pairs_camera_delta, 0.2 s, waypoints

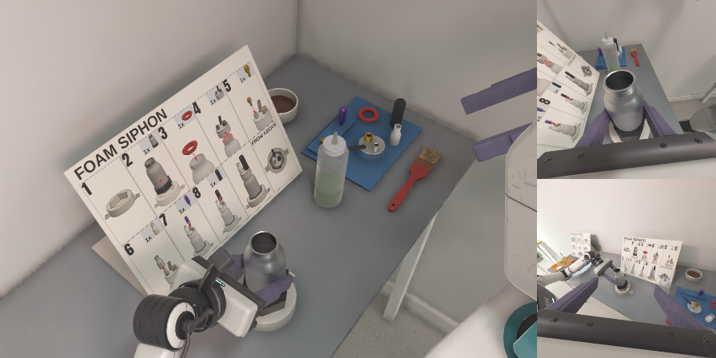R 279 -72 724, -85 33 41, 20 -52 83, 128. L -3 153 905, 50 -10 86, 79 45 -40, 68. Base. Camera 909, -1 -63 -78

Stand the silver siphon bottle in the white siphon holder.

R: position x=+0 y=+0 z=+0 | L: position x=-1 y=+4 z=+3 rotation rx=+0.8 ry=-0.2 rz=+1.1 grip=-10 | base forward=-1 left=+0 turn_left=+0.0
